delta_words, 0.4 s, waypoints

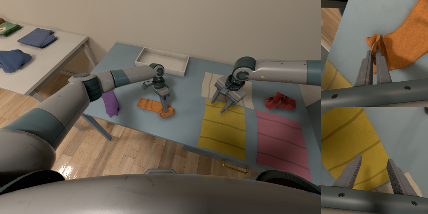R 312 596 377, 0 100 1, -54 -1 84, 60. L 32 707 417, 22 89 -40, -42 45 79, 8. Base. Head 0 58. Camera 1584, 0 85 53, 100 0 0

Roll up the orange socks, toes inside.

R right 1 away 1 L left 8 down 14 away 14 tipnear 9 ccw 3 tipright 5 close 2 B500500500 E501500
